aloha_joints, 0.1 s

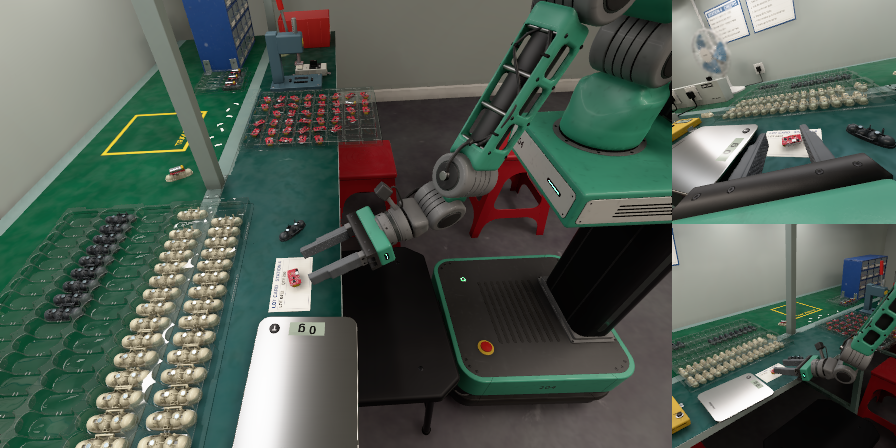R joints -25 20 68 73 14 -54 14, 642 211 45, 92 28 -26, 29 -96 0, 54. Torso joints 493. Camera 574 621 546, 3 -72 -70, -100 1 -5
[-0.439, 0.342, 1.183, 1.278, 0.248, -0.950, 0.244, 0.49, 0.493]

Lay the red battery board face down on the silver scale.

[-0.450, 0.392, 1.238, 1.221, 0.349, -1.069, 0.340, 0.49, 0.493]
